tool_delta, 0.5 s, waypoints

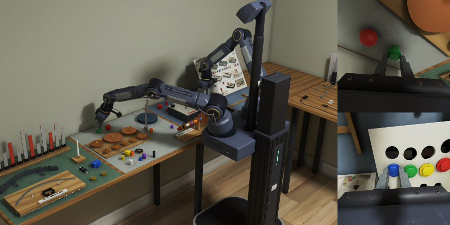R 248 1294 2907, 0 100 0, -73 0 -68, 23. L -414 1332 2544, -39 91 12, -30 0 -96, 29. Base. Camera 1372, 0 44 90, 100 0 0

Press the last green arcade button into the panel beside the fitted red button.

R499500500499500499515 L500498502500500500489 B500500500
